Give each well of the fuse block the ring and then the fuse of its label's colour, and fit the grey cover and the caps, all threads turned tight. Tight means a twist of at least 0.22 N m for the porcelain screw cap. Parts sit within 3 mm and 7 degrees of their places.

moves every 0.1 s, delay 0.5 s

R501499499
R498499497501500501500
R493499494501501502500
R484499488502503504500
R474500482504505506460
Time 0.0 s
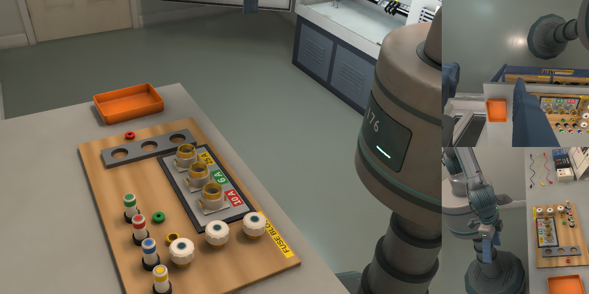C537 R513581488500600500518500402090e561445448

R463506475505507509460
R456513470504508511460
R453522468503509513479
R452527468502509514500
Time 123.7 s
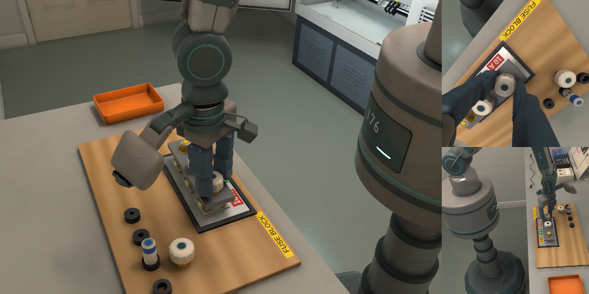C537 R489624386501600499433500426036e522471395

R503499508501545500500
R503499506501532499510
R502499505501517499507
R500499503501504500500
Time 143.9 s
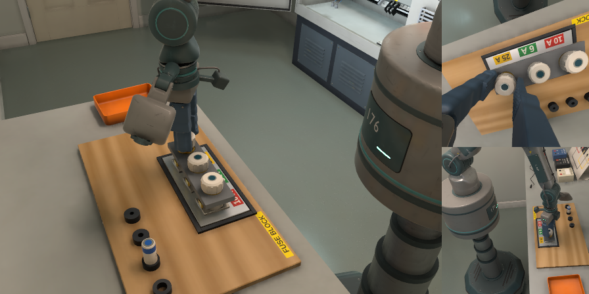C537 R478622415501600499473500404036e519472415

R498501509501557500500
R500501510501557500500
R502501509501557500500
R503501509501555500500
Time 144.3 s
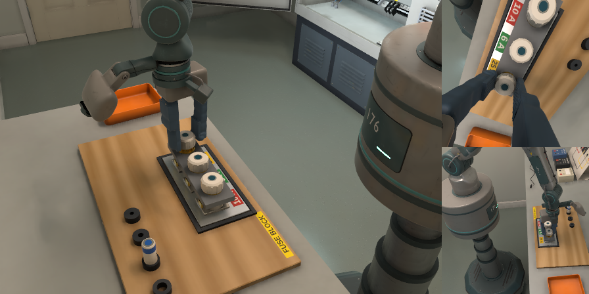C537 R475622417500600499407500463036e518473416

R504501507501545499500
R503501505501533499510
R502501504501518499507
R500501503500505500500
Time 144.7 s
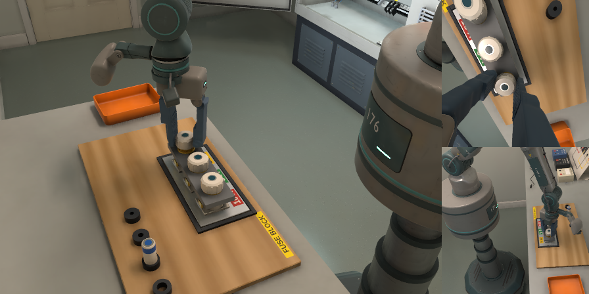C537 R474622420499600499405500532036e518473418

R500499500500489500500
R499498497500474500500
R497498494500459500500
R497499491500449500500
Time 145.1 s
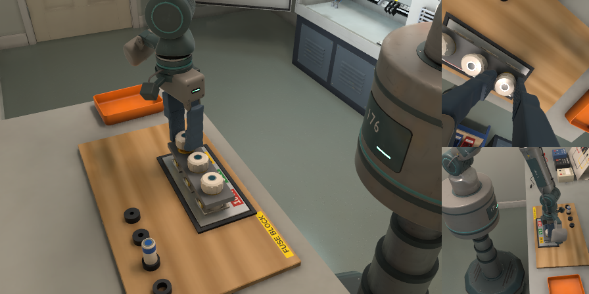C537 R475622423500600500438500579040e519473420

R498499490500445500500
R500499489500444500500
R502499490500443500500
R504499490500443500500
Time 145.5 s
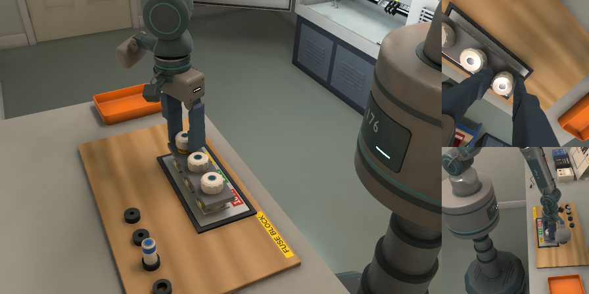C537 R475623422500600500422500563043e518473420

R505498491499444500500
R507498491499444500500
R509499493499444500500
R510499495500443500500
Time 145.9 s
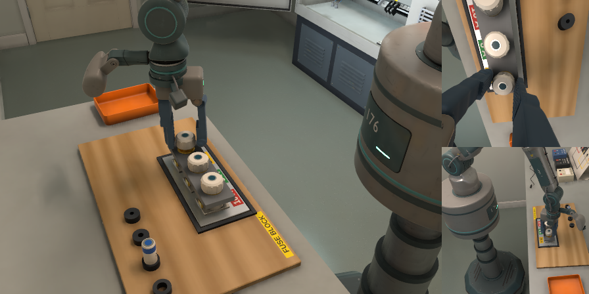C537 R474623418500600500401500489043e518474417

R511499497500443500500
R511499499500444500500
R511499501500444499500
R510498503500444499500
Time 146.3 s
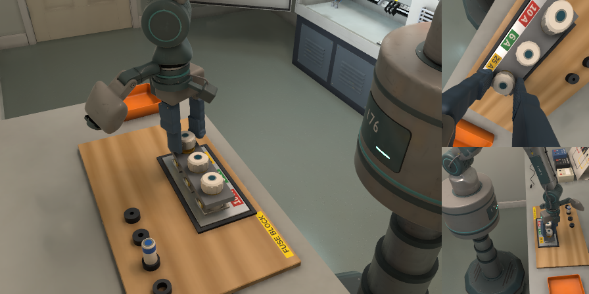C537 R476623415500600500440500420043e518473415

R510498505500444499500
R509499507499444500500
R507499508500443500500
R505499509500443500500
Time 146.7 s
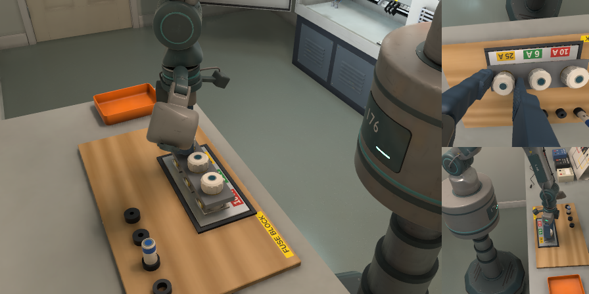C537 R479623414499600500516501401043e519472414

R503499510500443499500
R502499510500444499500
R500499510501444500500
R498499509501445501500
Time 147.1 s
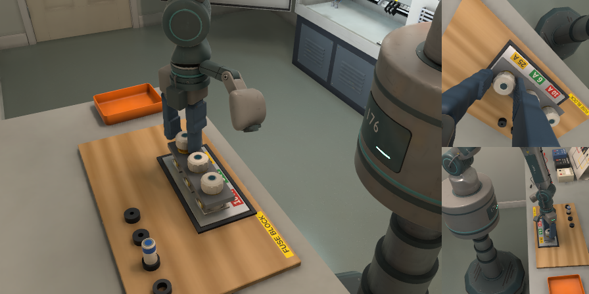C537 R483623416500600500583500444043e520471415

R497499507500455500500
R497499504500468500500
R499499502500483500500
hold
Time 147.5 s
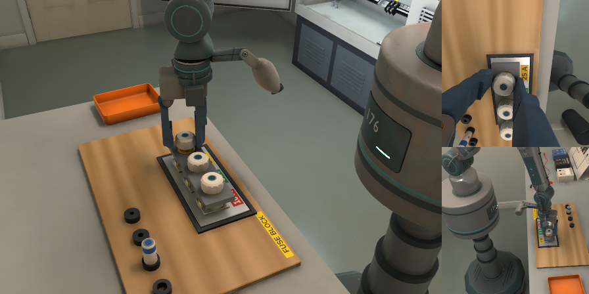C537 R484623420500600499598500521043e520471418

hold
hold
R500498498501500500483
R499498497501502500500
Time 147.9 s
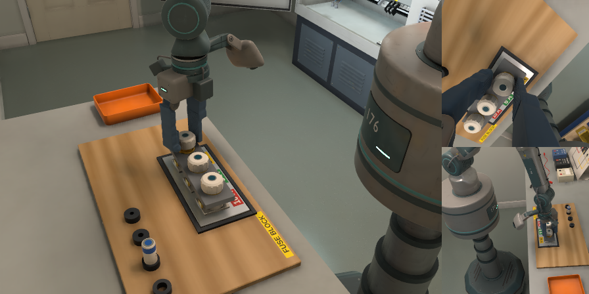C537 R482623423500600500570500572043e520471420

R501499496500513500500
R503499496500526501500
R504499494500541501500
R504499492500551501500
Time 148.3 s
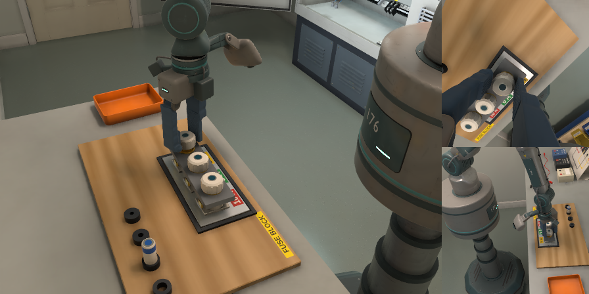C537 R482623423500600500569500573043e520471420

R503499490499556500500
R501499490499556500500
R499499490499556501500
R497499490499557501500
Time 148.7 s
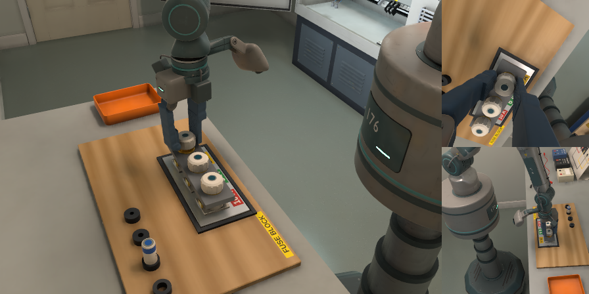C537 R483623422500600501584500554036e520471419

R495499491499557501500
R493499493499557502500
R492499494499556502500
R491499496500556502500
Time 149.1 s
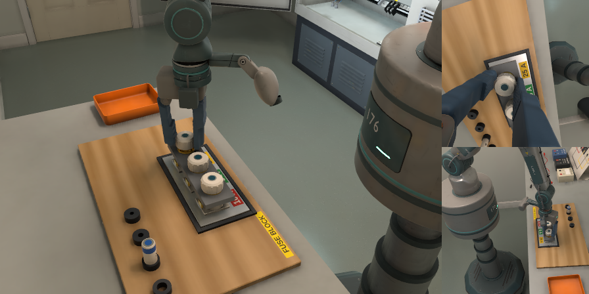C537 R483623418501600501598500478036e520471417

R490499498500556502500
R490499500500557502500
R490499502501557501500
R491499504501557501500
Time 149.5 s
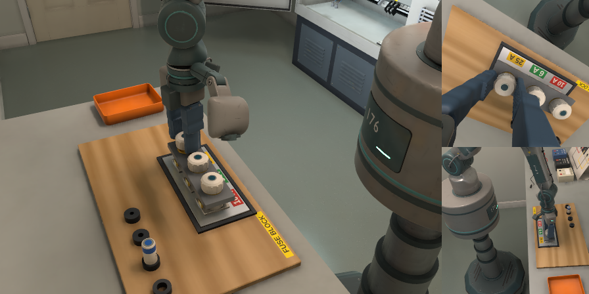C537 R481623415501600500550500414036e519472415

R492499506501556501500
R493499507502556501500
R495499509502556501500
R497499510502557500500
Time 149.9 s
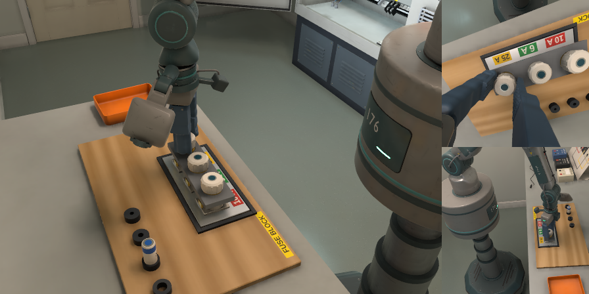C537 R478623415501600499472500404036e519473415

R499499510501557500500
R501499510501557500500
R503499510501556500500
R504499509501554499500
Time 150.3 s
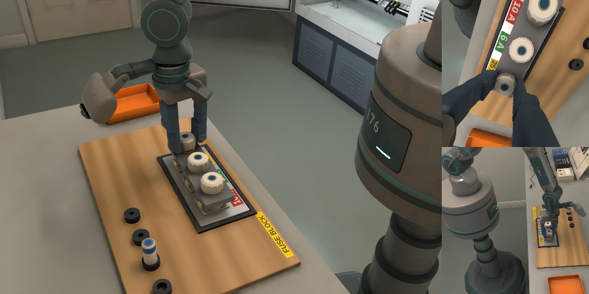C537 R475623417500600499411500454036e518474416

R505499507501545499500
R504499505501532499510
R502499504501517499507
R500499503501504499500
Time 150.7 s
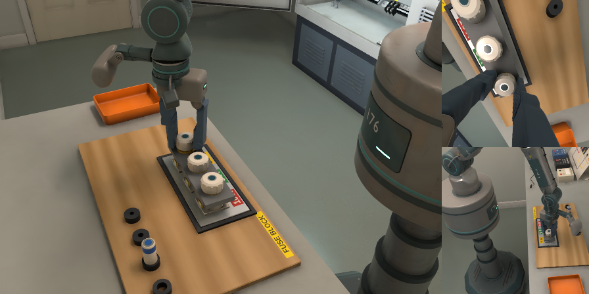C537 R474623420499600499406500533036e518474418

R499499500500488499500
R498499497500474500500
R497499493500459500500
R497499491500449500500
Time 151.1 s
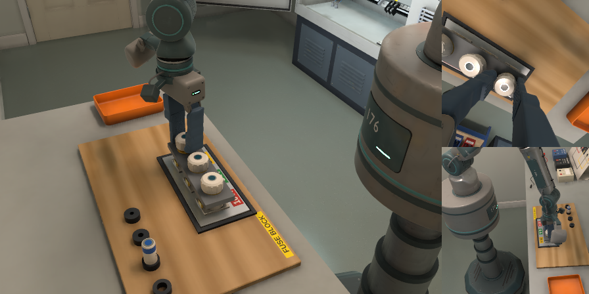C537 R476623423499600500439500579037e518474420

R498498490500445500500
R499498490500444500500
R502498490499443500500
R504499490499443500500
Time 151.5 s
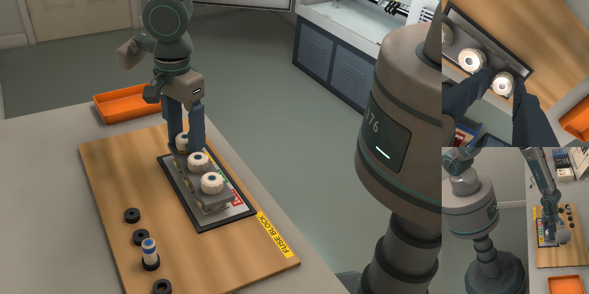C537 R475624423500600500423500563043e518474420

R506499491499444500500
R507499491499444500500
R508499493499444500500
R510499495500443500500
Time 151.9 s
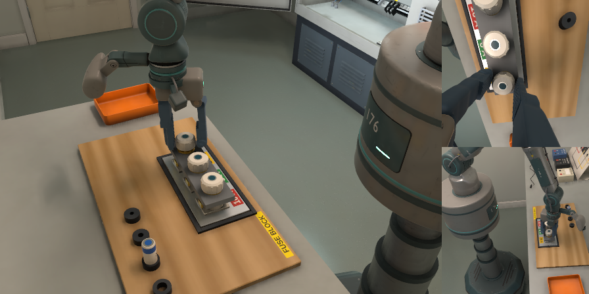C537 R473623419500600501401501489043e517475417

R511499497500443500500
R511498499500444500500
R511499501499444500500
R511499503499444499500
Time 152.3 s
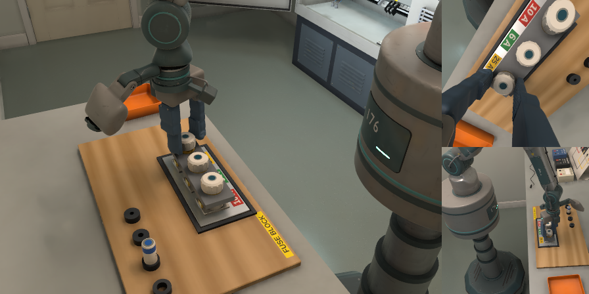C537 R475624415500600500439500420043e518474415

R510499505500444499500
R508498507500443500500
R507498508500443500500
R506499509500444500500
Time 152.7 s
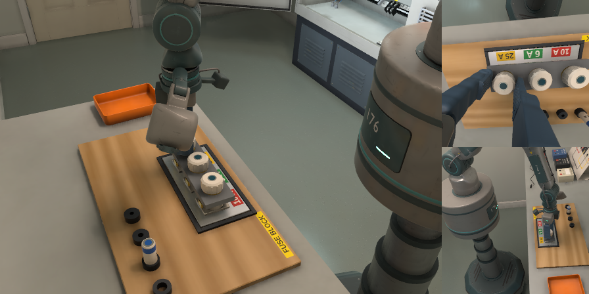C537 R479623414499600500516501401043e519472414

R504499509500444500500
R501499510500443500500
R499499510501443500500
R498499509501445500500
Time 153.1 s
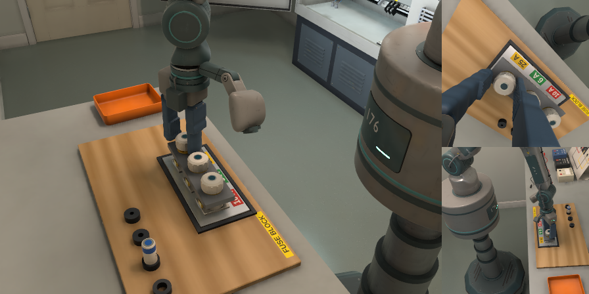C537 R483623416500600500583500444043e520471415

R498499507501456500500
R498499504500468500500
R499499502500483500500
hold
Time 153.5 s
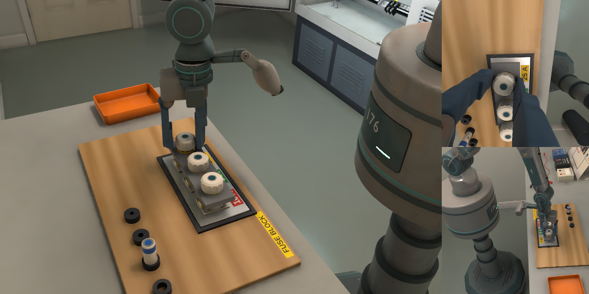C537 R484623420500600499598500522043e520471418

hold
hold
R500498498500500500483
R500499497500502500500
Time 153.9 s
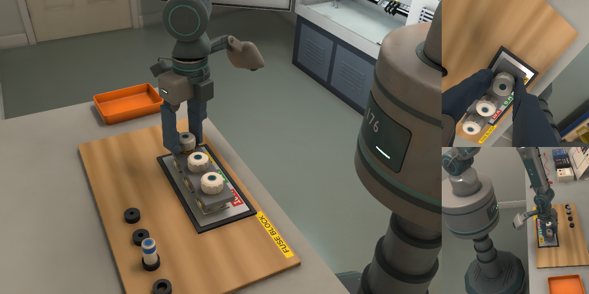C537 R482624423500600499570500572043e520472420

R501499496500513500500
R503499496501526500500
R504499494500540500500
R504499492500551501500
R502499491500556500500
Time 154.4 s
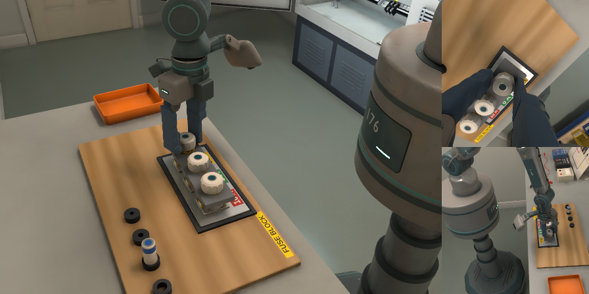C537 R482623423500600500569500573043e520472420

R501499490500557500500
R499499490499556501500
R497499491499556501500
R495499492499557501500
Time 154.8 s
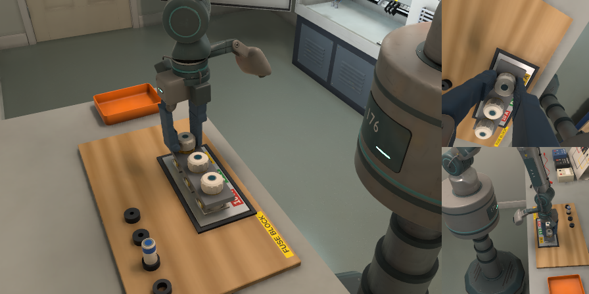C537 R483624421500600500593500537037e520471418

R493499493499557502500
R492499494499556502500
R491499496500556502500
R491499498500557502500
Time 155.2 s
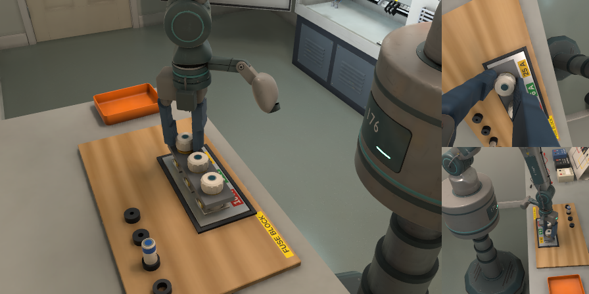C537 R483624418501600501595500468037e520471416

R490499500501557502500
R491499502501556501500
R491499504501556501500
R492499506501556501500
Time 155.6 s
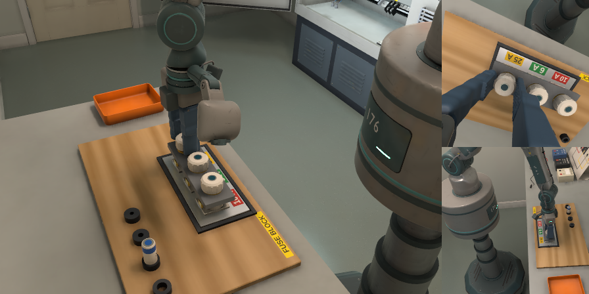C537 R481624415501600500542500409037e519472415

R494499507502557501500
R495499509502557500500
R497499509501556500500
R499499510501556500500
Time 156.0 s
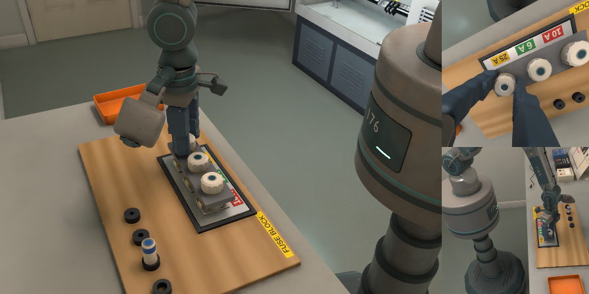C537 R477624415501600499463500407037e518474415

R501499510501556500500
R503499510501557499500
R505499509501555499500
R505499507501544499500
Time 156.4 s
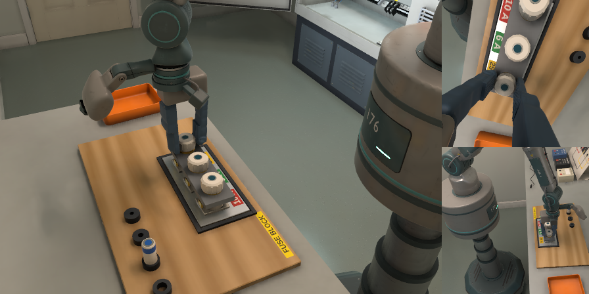C537 R475624417500600499407500464037e517475417

R504499505501532499510
R502499503501517499506
R500499503501504499500
R499499500500488499500
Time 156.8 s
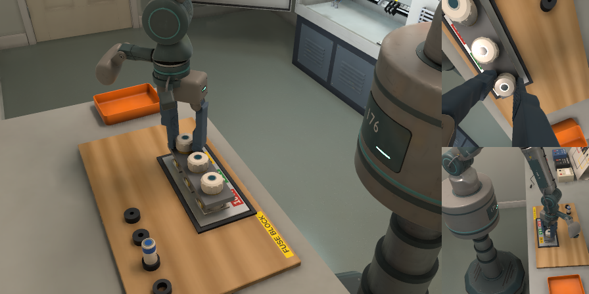C537 R475624421499600499414500551037e518474419

R498501496501474500500
R497498493500459500500
R498498491500449500500
R498498490500444500500
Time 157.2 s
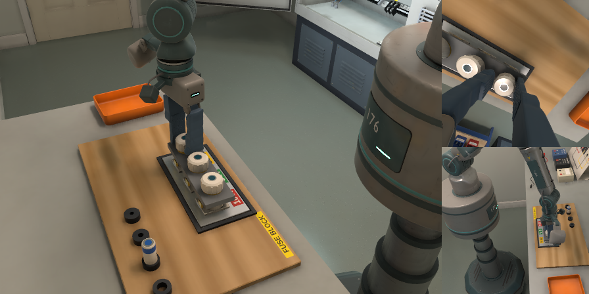C537 R476624423499600500440500580046e518474420

R500499490500444500500
R502499489499444500500
R504499490499444500500
R505498491499444500500
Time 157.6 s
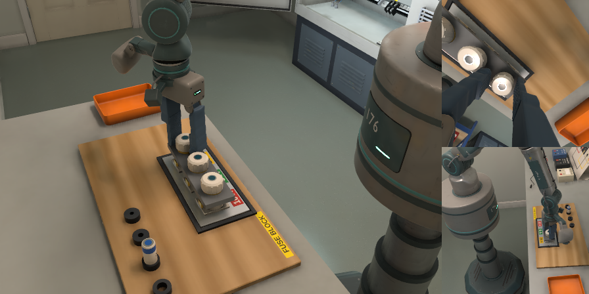C537 R474624422500600500417500556043e517475419

R507498492499443500500
R509499493499443500500
R510499495500444500500
R511499497500444500500
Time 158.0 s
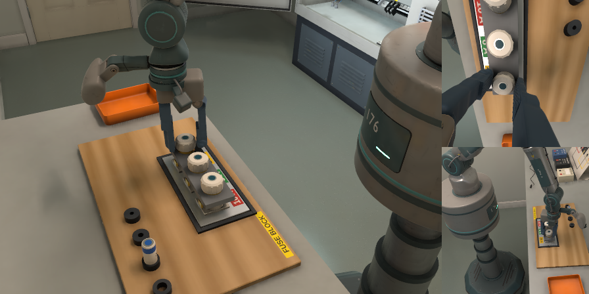C537 R474624418500600501402501479043e517475416

R511499499499444500500
R511499501499444499500
R510499503500444500500
R510499505500443500500
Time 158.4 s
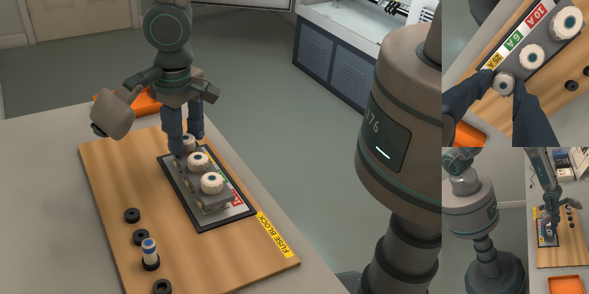C537 R476624415500600500448500414043e518474414

R509499506500443500500
R507498508500443499500
R506498509500444499500
R503499510500444500500
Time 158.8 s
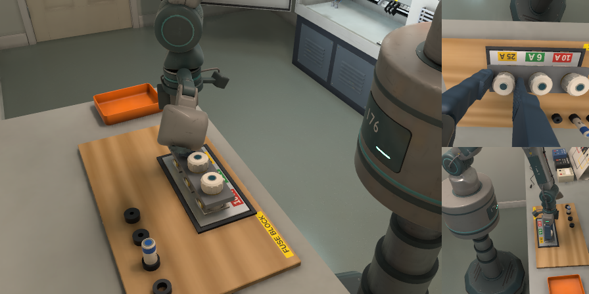C537 R480624414500600500526500403043e519473414

R501499510500443500500
R499499510501443500500
R498499509501446500500
R498499507500456500500
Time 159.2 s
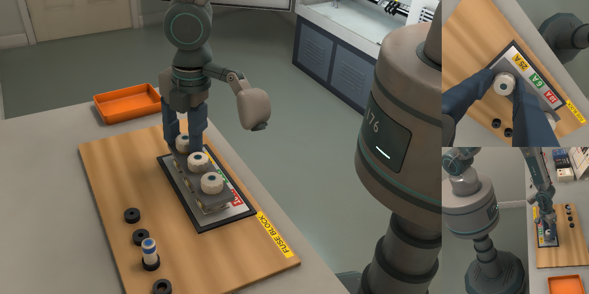C537 R483624417500600500588500453043e519472416

R498499504500468500500
R499498502500483501500
R500498500501494501500
hold
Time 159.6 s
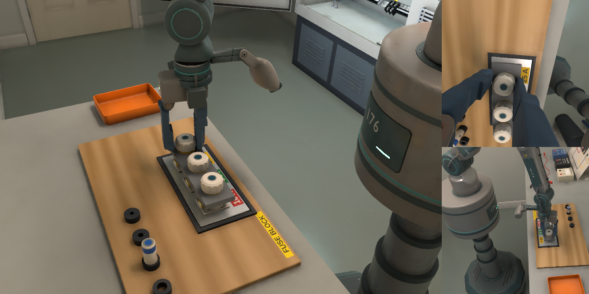C537 R483624421500600500595500531043e519472419

R501499499
R501499499500500500483
R500499498
R500499498500502500500
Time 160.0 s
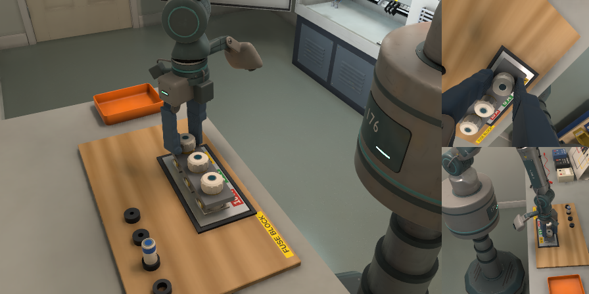C537 R482624423500600500569500572043e519472420

R501499497500513500500
R503499496500526500500
R504499493500541500500
R504499491500552500500
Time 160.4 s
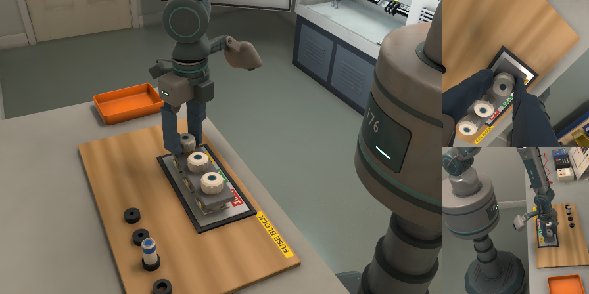C537 R482624423500600500569500573043e519472420

R503499489500557500500
R501499489499558501500
R498499489499559501500
R496499490499559501500
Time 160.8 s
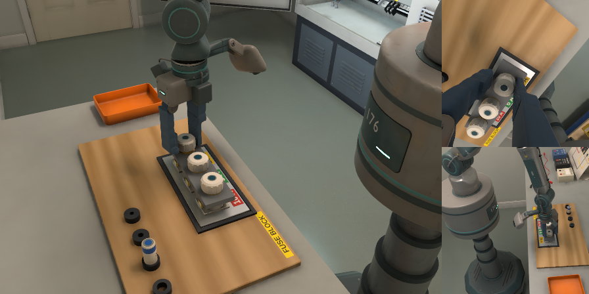C537 R483624422500600500585500553039e519472419

R494499491499558501500
R493499492500558501500
R491499494500559501500
R490499496500559502500
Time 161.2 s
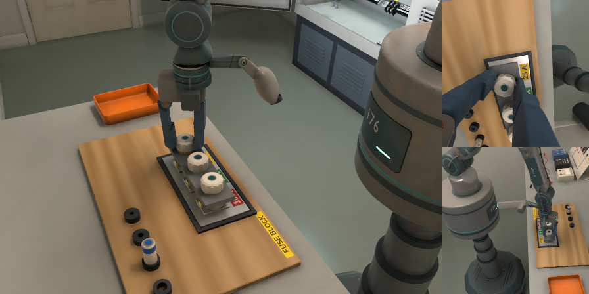C537 R483624418500600501597500475037e519472416

R489499498500558502500
R489499501501558502500
R490499503501558501500
R490499505501558501500
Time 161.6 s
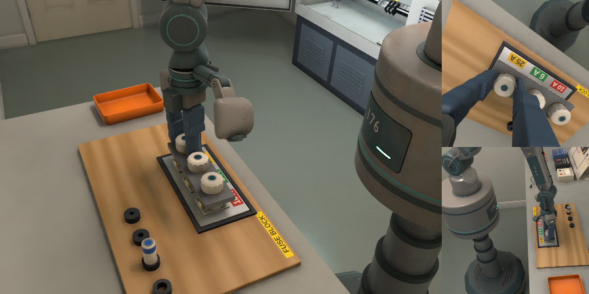C537 R482625415501600500556500417037e519473415

R492499507502559501500
R493499509502559501500
R496499510502558500500
R498499511501557500500
